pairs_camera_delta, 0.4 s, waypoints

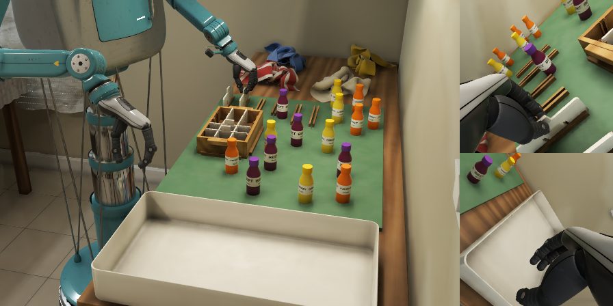R -213 13 1198, -8 97 22, 96 13 -26, 42, tips 15 18 124, 21 75 126, 4 75 126. L 51 -222 1934, 0 89 46, -97 -11 22, 0, tips 15 -39 124, 21 -54 125, 4 -55 125. Base. Camera 1560, 0 -89 -46

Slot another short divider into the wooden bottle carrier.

R: position x=+0 y=+0 z=+0 grip=+1 thumb thumb_x=+0 thumb_y=+0 thumb_z=+0 index index_x=+0 index_y=+0 index_z=+0 middle middle_x=+0 middle_y=+0 middle_z=+0 | L: position x=+0 y=-20 z=-15 rotation rx=+0.0 ry=+1.8 rz=+0.9 grip=-1 thumb thumb_x=+2 thumb_y=-16 thumb_z=-6 index index_x=-1 index_y=+11 index_z=-4 middle middle_x=+1 middle_y=+7 middle_z=-3 | base forward=+0 left=+0 turn_left=+0.0
